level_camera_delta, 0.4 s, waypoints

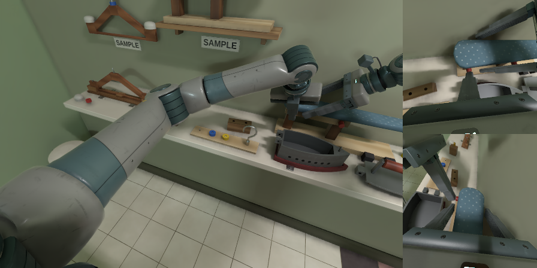R 391 371 591, -57 70 44, 42 -21 88, 93. L 323 391 552, 35 85 39, 89 -18 -43, 0. Base. Camera 1323, 0 65 76, 100 0 0

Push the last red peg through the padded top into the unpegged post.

R500488501500501501501 L472477450500500500554 B500500500
